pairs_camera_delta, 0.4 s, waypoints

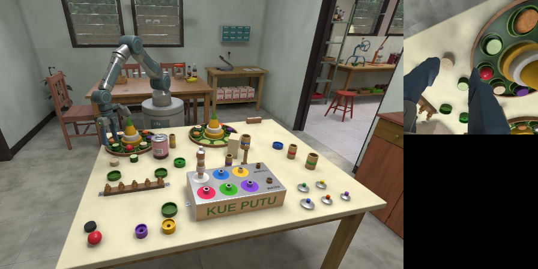R -497 27 1214, 12 90 41, 39 -43 82, 61. Base. Camera 694, 1 -89 -45

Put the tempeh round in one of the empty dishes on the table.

position x=+15 y=+81 z=-25 rotation rx=+5.2 ry=-10.0 rz=+2.3 | base forward=+0 left=+0 turn_left=+0.0
